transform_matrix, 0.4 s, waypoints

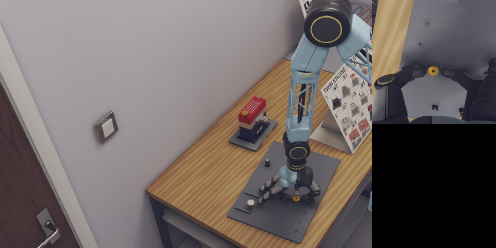R 454 181 17, 0 0 -100, 85 52 0, 33, tips 0 -30 158, 30 124 157, 0 26 160, -30 122 160. Camera -174 1180 1424, 58 -50 -65, -73 -66 -14
matrix: -0.522 0.853 0.001 0.454 0.853 0.522 0.000 0.181 -0.001 0.001 -1.000 0.017; gripper: 0.033; thumb: 0.000 -0.030 0.158; index: 0.030 0.124 0.157; middle: 0.000 0.026 0.160; ring: -0.030 0.122 0.160

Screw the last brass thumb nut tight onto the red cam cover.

matrix: -0.522 0.853 0.003 0.454 0.853 0.522 0.000 0.181 -0.002 0.003 -1.000 0.013; gripper: 0.020; thumb: 0.000 -0.025 0.157; index: 0.030 0.124 0.158; middle: 0.000 0.018 0.160; ring: -0.030 0.125 0.157
